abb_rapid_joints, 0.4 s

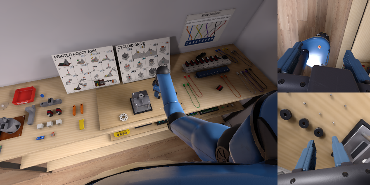R joints 8 23 69 0 -92 -51, 571 -283 942, -1 0 -100, -69 73 1, 36. L joints 86 -2 115 0 -113 0, 102 548 1012, 0 1 -100, 100 -8 0, 94. Torso joints 845. Base. Head -15 57. Camera 98 -17 1758, 53 -14 -84, -26 -97 0
T_ROB_R: MoveAbsJ [8.0,23.4,68.6,0.2,-92.3,-51.3], vmax, fine, tool0;
T_ROB_R: g_MoveTo 35.8;
T_ROB_L: MoveAbsJ [86.2,-2.0,115.1,0.0,-112.7,-0.5], vmax, fine, tool0;
T_ROB_L: g_MoveTo 94.0;
Set_torso [845.0];
Set_base [0.0,0.0,0.0];
Set_head [-14.8,56.9];

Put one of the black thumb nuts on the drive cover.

T_ROB_R: MoveAbsJ [9.3,25.0,59.9,-0.3,-85.2,-63.4], vmax, fine, tool0;
T_ROB_L: MoveAbsJ [86.2,-1.9,114.9,0.0,-112.6,-0.5], vmax, fine, tool0;
Set_base [0.0,0.1,0.0];
